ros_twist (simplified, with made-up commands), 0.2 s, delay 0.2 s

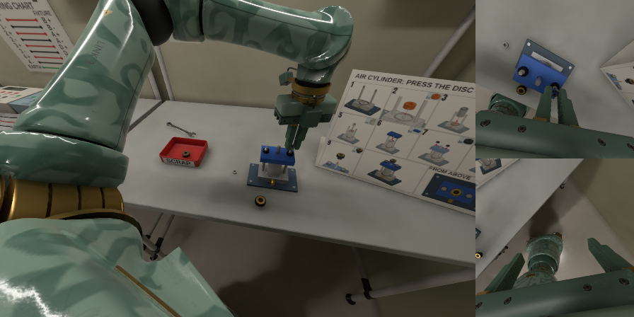R 464 -227 263, 0 0 -100, 0 -100 0, 110. L 511 161 142, 0 0 -100, 74 -67 0, 12. Base. Head 42 44. Camera 182 55 395, 54 48 -69, 67 -75 0

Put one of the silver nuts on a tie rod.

right_twist: {linear: {x: 0.000, y: 0.000, z: 0.000}, angular: {x: 0.00, y: 0.00, z: 0.00}}
right_gripper: {position: 0.110}
left_twist: {linear: {x: -0.001, y: 0.003, z: -0.016}, angular: {x: 0.00, y: 0.00, z: 0.00}}
left_gripper: {position: 0.000}
cmd_vel: {linear: {x: 0.000, y: 0.000}, angular: {z: 0.00}}
head: {pan: 0.00, tilt: 0.00}
